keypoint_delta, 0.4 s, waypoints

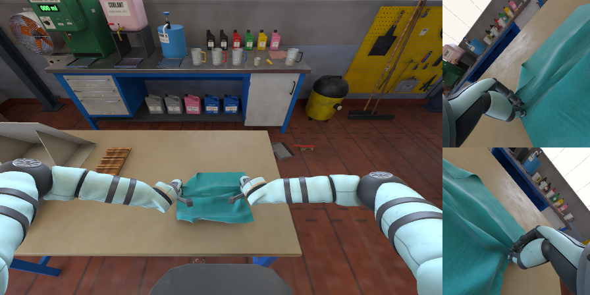R 92 639 356, -1 100 2, -5 -2 100, 0, tips 14 37 103, 17 47 105, 3 43 103. L -170 637 339, 0 100 2, 6 2 -100, 0, tips 12 -31 105, 18 -43 106, 4 -41 105. Base. Head 0 45. Camera 1503, 0 72 69, 100 0 0

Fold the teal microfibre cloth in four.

R499471504502501497502501497t504530481i499476487m501492496 L503471505501499498501499498t506461476i497527484m500513491 B500500500
